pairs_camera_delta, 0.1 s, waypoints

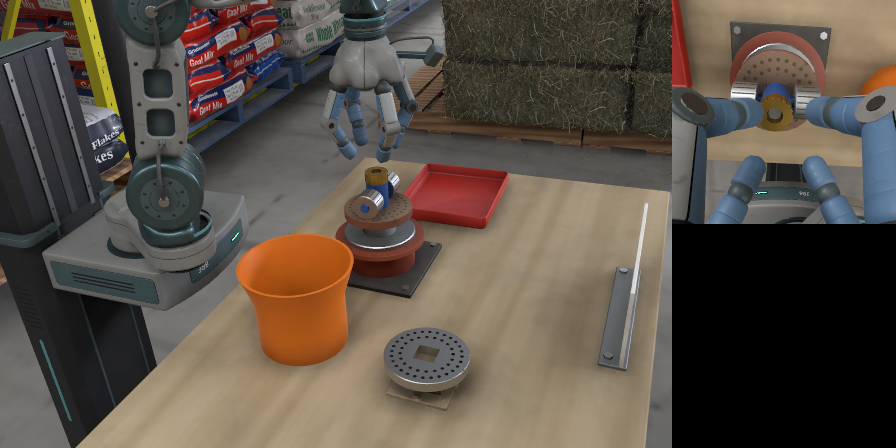R 53 -121 1005, 8 87 49, -92 25 -31, 51, tips 0 -34 158, 36 0 158, 0 35 157, -35 0 158. Base. Camera 605, -8 -87 -48

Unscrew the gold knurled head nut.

position x=+3 y=+4 z=+6 rotation rx=+0.3 ry=+3.2 rz=+1.8 grip=-5 thumb thumb_x=+0 thumb_y=+2 thumb_z=+0 index index_x=-4 index_y=+0 index_z=+0 middle middle_x=+0 middle_y=-4 middle_z=+0 ring ring_x=+2 ring_y=+0 ring_z=+0 | base forward=+1 left=+0 turn_left=+0.0
